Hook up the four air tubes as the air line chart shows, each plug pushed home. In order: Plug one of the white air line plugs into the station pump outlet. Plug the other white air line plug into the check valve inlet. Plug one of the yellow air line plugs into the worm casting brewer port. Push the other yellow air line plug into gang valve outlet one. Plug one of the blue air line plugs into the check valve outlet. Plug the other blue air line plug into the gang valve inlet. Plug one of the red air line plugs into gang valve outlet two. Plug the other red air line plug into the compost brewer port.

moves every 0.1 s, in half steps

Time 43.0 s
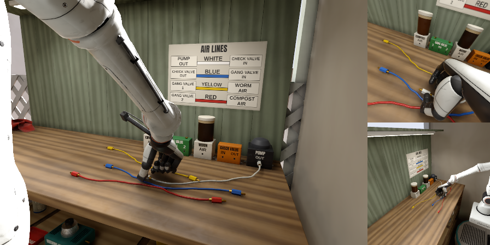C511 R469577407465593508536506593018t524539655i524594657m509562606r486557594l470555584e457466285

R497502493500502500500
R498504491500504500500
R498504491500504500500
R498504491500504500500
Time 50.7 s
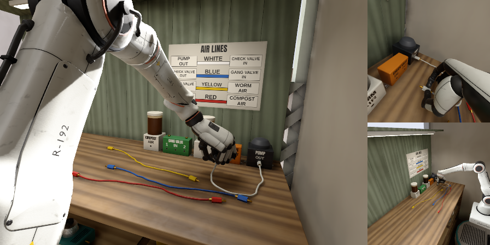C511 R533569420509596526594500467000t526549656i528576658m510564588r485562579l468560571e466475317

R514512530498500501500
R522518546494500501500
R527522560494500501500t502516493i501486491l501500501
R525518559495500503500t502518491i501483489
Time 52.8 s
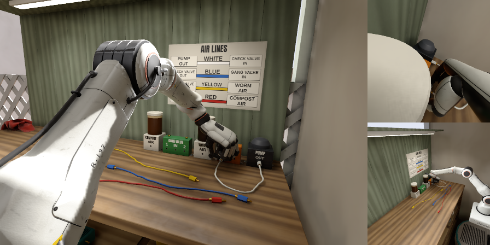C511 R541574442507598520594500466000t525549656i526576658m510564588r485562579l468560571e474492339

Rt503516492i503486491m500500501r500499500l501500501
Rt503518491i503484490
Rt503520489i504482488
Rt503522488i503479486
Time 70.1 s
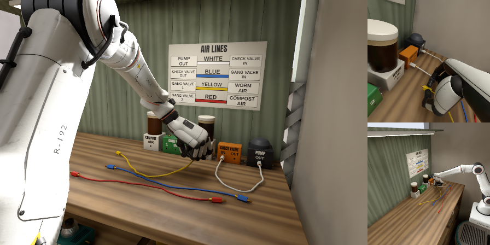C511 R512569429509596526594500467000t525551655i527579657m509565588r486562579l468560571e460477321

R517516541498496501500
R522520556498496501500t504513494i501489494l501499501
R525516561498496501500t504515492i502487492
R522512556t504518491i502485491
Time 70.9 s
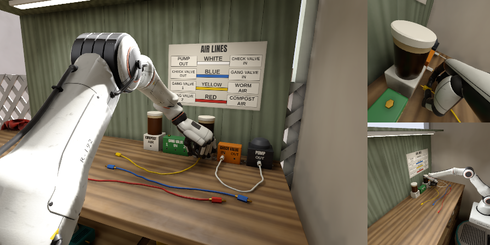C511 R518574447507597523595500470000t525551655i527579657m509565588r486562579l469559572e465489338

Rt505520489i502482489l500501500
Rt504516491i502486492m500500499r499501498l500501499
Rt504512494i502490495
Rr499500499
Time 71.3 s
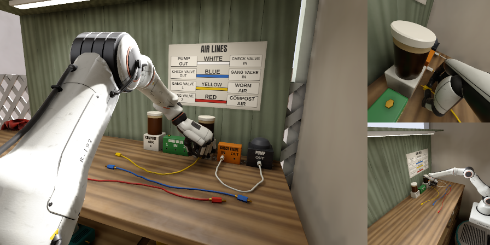C511 R518574447507597523596500470000t526551655i526579657m509565588r485562578l468560571e464489338

Ri502491495m500500501
Ri501490495l501499501
Rr500500501
R502498500
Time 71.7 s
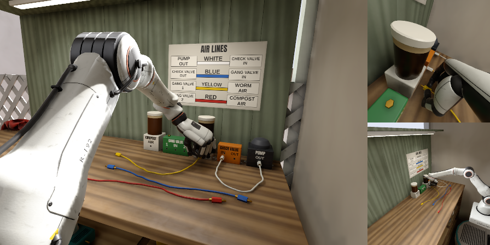C511 R518574447507597523596500470000t526551655i526579657m509565589r485561579l468559572e464489338

R503498505
R503500507
R504500509
R504498509
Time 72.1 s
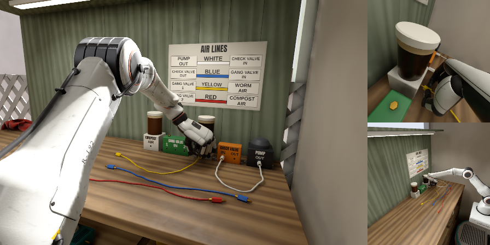C511 R519574449507597523596500470000t526551655i526579657m509565589r485561579l468559572e465491340

R503496507
R503496503
Rt502513493i502489494
R502498500t502516492i502487493
Rt503518490i503485491
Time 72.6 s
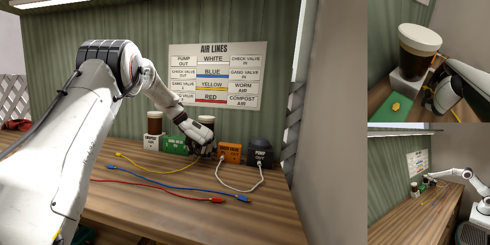C511 R519574450507597523596500471000t526551655i526579657m509565589r485561579l468559572e465492341

Rt503520489i504483490
R502498500t503523487i504480488
R503498505500504500500t504525486i505479487
R503498507498506501500
R504498509
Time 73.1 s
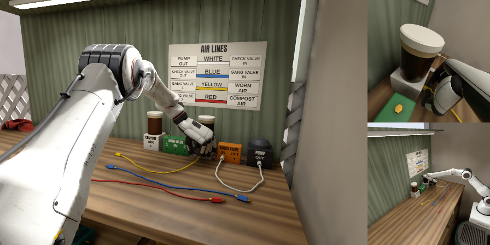C511 R519574451507597522595501468000t526551655i526579657m509565589r485561579l468559572e465493342

R504500509500504500500
R504498509
R504498509
R506498510
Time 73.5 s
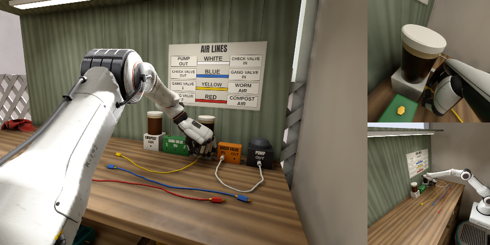C511 R519574452507597523594501466000t525551655i526579657m509565589r485561579l468559572e465495344

R506498512
R506498512t503523487i505478486
R504498507
hold
hold
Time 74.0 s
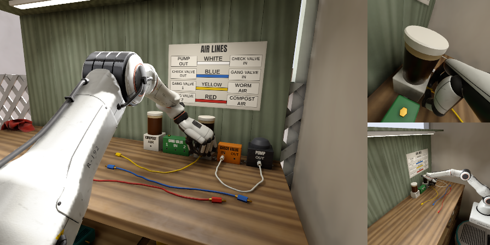C511 R520574453507597523594501466000t525551655i526579657m509565589r485561579l468559572e466496345

R502498500500498500500
R500498498500496500500
R501498494500496500500
R499498494500496500500
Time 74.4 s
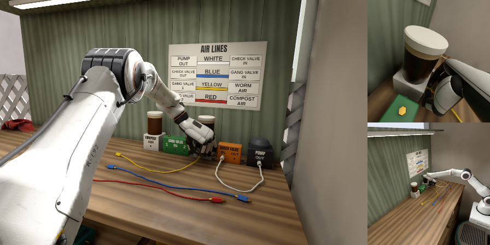C511 R520574453507597523595500469000t525551655i526579657m509565589r485561579l468559572e466495344

R499498494t502522488i504480487
Rt502522487i505479486
R499498494500500500500t502524487i505478486
hold
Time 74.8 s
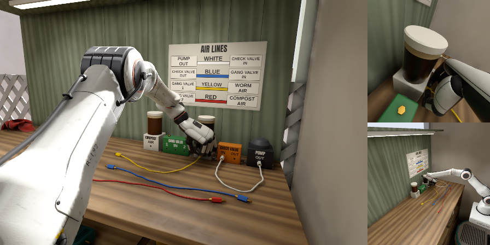C511 R520574453507597523595500470000t526551655i526579657m509565589r485561579l468559572e466494343

hold
R501498496t501518490i503483490
R500498498t500506497i501494497
Rt500499500i498500500
Rt499498500i494501499
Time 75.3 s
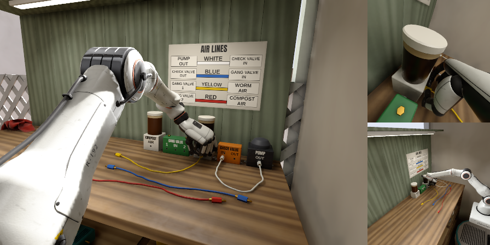C511 R520575452507597523595501469000t526551655i530579658m509565589r485562579l468559572e466494343

R501492496i498502499
R499486494t500497500i499503499
R498474489t500495500i499507500m500499503r500499502l500499502
R494464482t499496499i499506500m500498509r500500505
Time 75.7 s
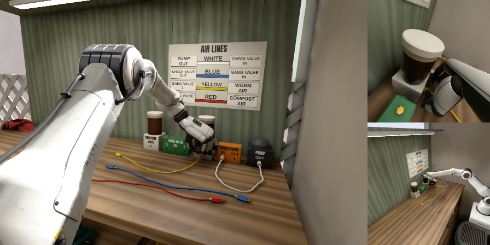C511 R520572452507597523595500470005t525547655i526583657m509564589r485561580l468559572e465493342

R488456464t499499499m500497510r500499506l501497507
R482454446m500498510r501495507l501499504
R477462431m500500507r500497508l502498508
R476472429m500500503
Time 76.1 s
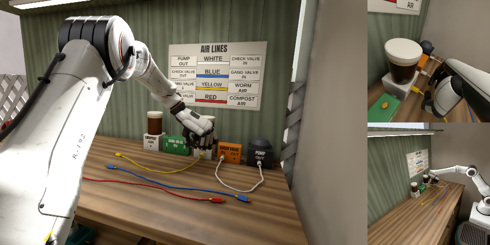C511 R516563441507597524595500470007t524546654i525587657m509561602r486557589l469556579e463483331

R478480437m500500503r500501504l501499505
R484486453m499500503r500500503
R492492473l500500502
hold
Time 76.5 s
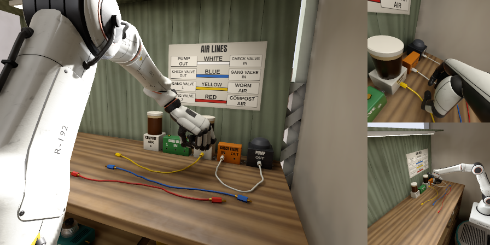C511 R512560431507597524595500470007t524546654i525587657m509561605r486557594l470555584e461477321

hold
hold
hold
R486496497500492500500t500497500i500502499
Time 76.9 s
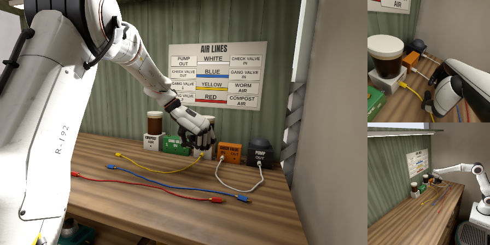C511 R512560431507597523595500470007t524546654i525588657m508561605r486557594l469555585e461477322

R470496497502482499500t500492500i499507499
R460494497502474499500
R454492495502468499500
R450492495504466499500
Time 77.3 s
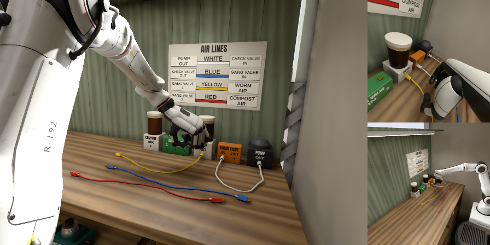C511 R504559431504597525599499488018t524539654i524594656m508562605r486557594l469555585e458473314

R450492495504466499500
R449492496504464499500
R449492496504464501500
R451492497504466501500
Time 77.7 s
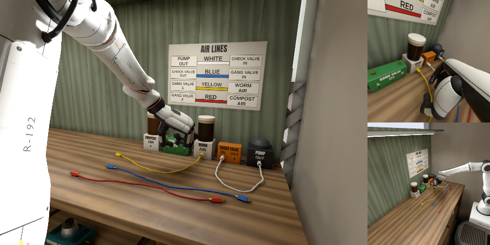C511 R493558431498596528599498515019t524538654i524595656m508562605r486557594l469555585e456469304

R451492497504466501500
R451492497504464501500
R451490497504464501500
R453490497504466501500
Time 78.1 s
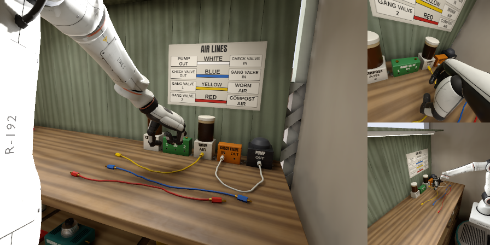C511 R483557431492595529592497538019t524538654i524595656m508562605r486557594l469555585e455467296

R451492497505464503500
R451494497505464503500
R451492497503464503500
R453492497503466503500
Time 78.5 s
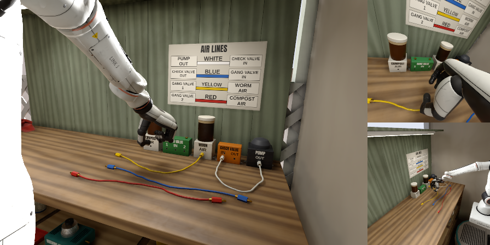C511 R469555430483595527577496564019t524538654i524595656m508562605r486557594l469555585e455466290

R453492497503466503500
R453492499503466505500
R455492500503466505500
R461492499503472503500
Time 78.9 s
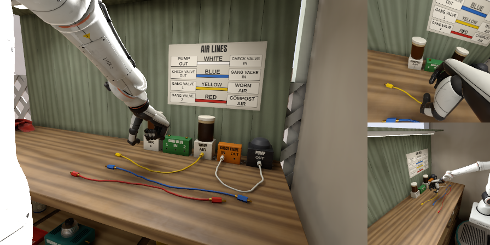C511 R458554430475594523557495582019t524538654i524595656m508562605r486557594l469555585e455466288

R469492499503480503500
R484496498503488503500
R496498499501496502500
hold
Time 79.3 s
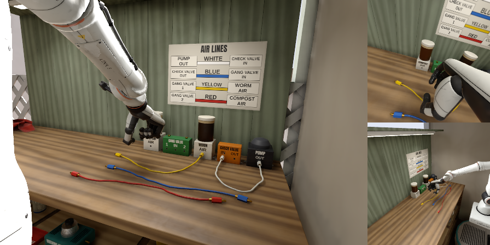C511 R454553430472593522549494587019t524538654i524595656m508562605r486557594l469555585e455466287

hold
B500501500
B500509500
B499524500
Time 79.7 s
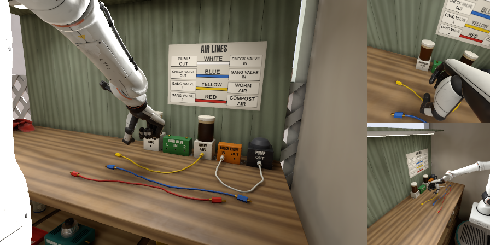C511 R453553431471593522549494587019t524538654i524595656m508562605r486557594l469555585e454466287

B498539500
B497547500
B497546500
B498538500
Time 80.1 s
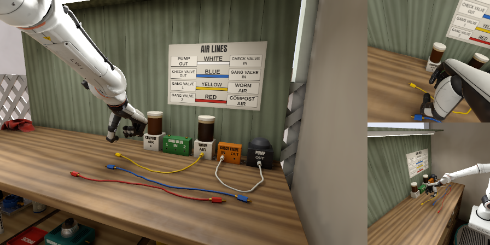C511 R437553435471593522549495587019t524538654i524595656m508562605r486557594l469555585e436466292

B499523500
hold
hold
hold
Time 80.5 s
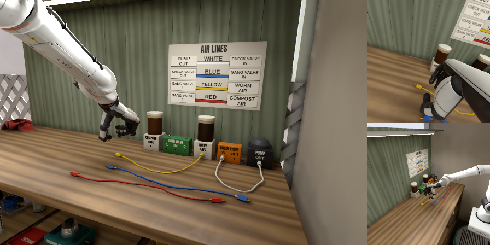C511 R429553437471593522549494587019t524538654i524595656m508562605r486557594l469555585e430466294

hold
hold
hold
hold
R500514510
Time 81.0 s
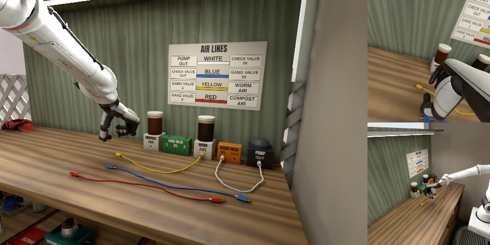C511 R429553437471593522549494587019t524538654i524595656m508562605r486557594l469555585e430466294

R498530524500502500500
R497548538
R497556547500502500500
R497560549502504500500
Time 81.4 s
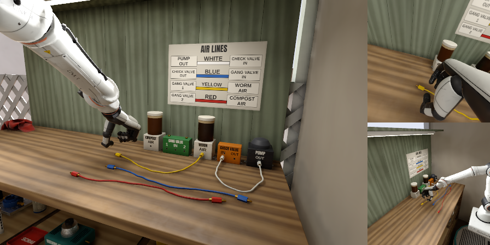C511 R428563446472593521550495586019t524538654i524595656m508562605r486557594l469555585e431468305

R498560545
R497554532502502500500
R495544519502502500500
R496526509
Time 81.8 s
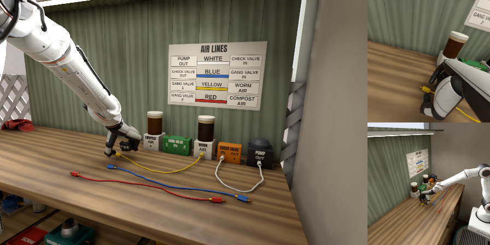C511 R427576454472593522551496586019t524538654i524595656m508562605r486557594l469555585e431471317

R498516501
R500506498
hold
hold
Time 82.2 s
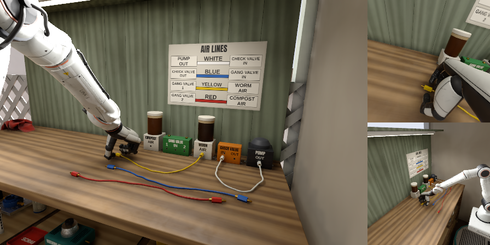C511 R427578454472593523552495585019t524538654i524595656m508562605r486557594l469555585e431472319

hold
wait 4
R502498499
R504500499500502500500
R504502499
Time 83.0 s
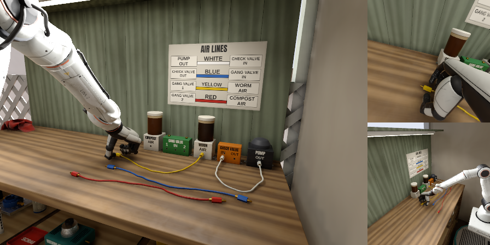C511 R427578454472593523553495585019t524538654i524595656m508562605r486557594l469555585e431472319

R504506499
R504508499
R502508499500502500500
R500498498500500500500
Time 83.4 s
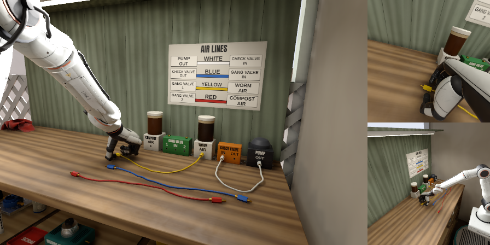C511 R428580454472593523553495585018t525539654i524595656m508562605r486557594l469555585e431472320

R500498498500500500500
Rt499500501
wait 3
Rt500501500i500499500
R502498499t500505500i500495500
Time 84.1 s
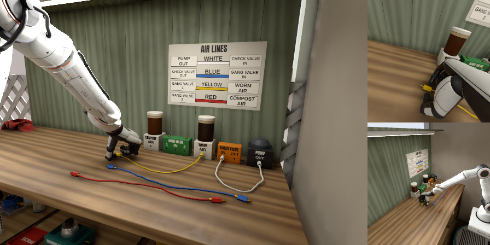C511 R428579454472593523553495585018t524539655i524595656m508562605r486557594l469555585e431472320

hold
R502496499i501495500
R500496498t500502500i501495500
Ri501495500
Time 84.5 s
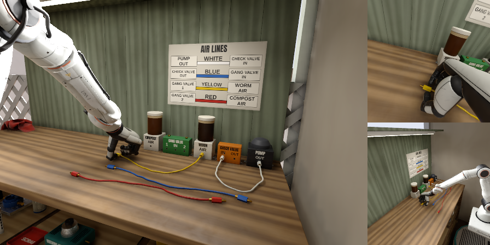C511 R428579455472593523553495585010t524544655i525589657m508561605r486557594l469555585e431472320

Rt500502500i500495500
Rt500503500i500495500
Rt500503500i500495500
Rt500504500i501495500
